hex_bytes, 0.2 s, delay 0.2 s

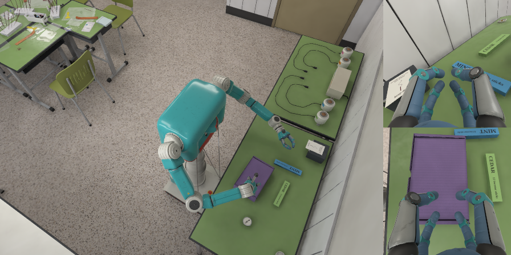R 322 1589 583, 36 82 44, 25 37 -89, 45, tips 0 -30 124, 29 0 123, 0 29 124, -29 0 123. L 628 1617 862, 44 18 -88, -78 -42 -47, 21, tips 0 19 122, 15 0 122, 0 -16 121, -15 0 122. Base. Camera 2501, -3 84 54, 100 4 0

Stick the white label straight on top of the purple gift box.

800800800800800800A408008008008008008008008008008008008008BD6818178EF80260EC9E8008008008008008008007FA80E800800800800800800
